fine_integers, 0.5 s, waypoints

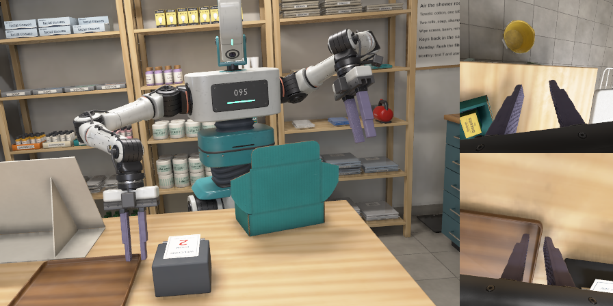R 557 -416 28, 23 -5 -97, 24 97 0, 26. L 607 189 264, 41 0 -91, 91 0 41, 46. Base. Camera 1543 -413 497, -94 24 -23, 26 96 -7
55717,-41631,2812,3467,28790,-384,2597,60729,18895,26444,19908,19915,4282,4581,0,0,0

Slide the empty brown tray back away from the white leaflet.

55749,-41575,2144,3427,28765,-382,0,60730,19012,26402,19897,19925,4283,4581,-73,1,0
